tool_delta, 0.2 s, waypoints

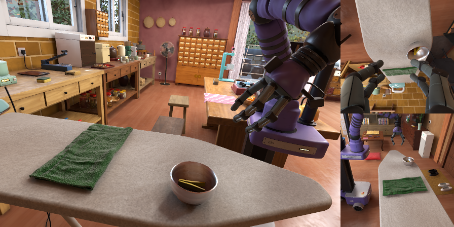R 185 150 403, -56 82 14, -24 0 -97, 59, tips 18 -38 147, 18 38 147, -18 37 147, -18 -38 147. Camera 1201, 3 36 93, 100 -8 0

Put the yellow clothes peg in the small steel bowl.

done
